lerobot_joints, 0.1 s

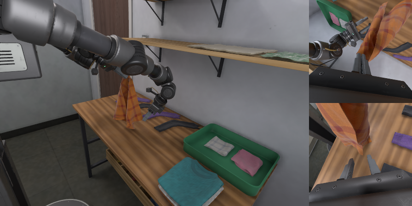R joints 72 -6 -131 22 -52 59 5, 570 -65 132, -35 41 -84, 76 65 0, 40. L joints 52 17 -86 130 30 -102 -104, 479 8 360, 73 -23 -64, -3 93 -37, 2. Torso joints 934. Base. Camera 138 -744 585, 53 74 -41, 83 -56 5
{"right_j1.pos": 71.7, "right_j2.pos": -6.3, "right_j3.pos": -131.3, "right_j4.pos": 21.8, "right_j5.pos": -52.2, "right_j6.pos": 59.1, "right_j7.pos": 5.1, "right_grip.pos": 36, "left_j1.pos": 52.4, "left_j2.pos": 16.9, "left_j3.pos": -86.0, "left_j4.pos": 130.2, "left_j5.pos": 29.8, "left_j6.pos": -101.7, "left_j7.pos": -104.5, "left_grip.pos": 2, "t1.pos": 933.8, "forward.pos": 0.0, "left.pos": 0.0, "turn_left.pos": 0.0}

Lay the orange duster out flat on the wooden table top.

{"right_j1.pos": 70.6, "right_j2.pos": -6.7, "right_j3.pos": -127.8, "right_j4.pos": 21.3, "right_j5.pos": -55.4, "right_j6.pos": 55.9, "right_j7.pos": 2.1, "right_grip.pos": 35, "left_j1.pos": 52.5, "left_j2.pos": 16.9, "left_j3.pos": -86.0, "left_j4.pos": 130.3, "left_j5.pos": 29.7, "left_j6.pos": -101.7, "left_j7.pos": -104.5, "left_grip.pos": 0, "t1.pos": 933.9, "forward.pos": 0.0, "left.pos": 0.0, "turn_left.pos": 0.0}
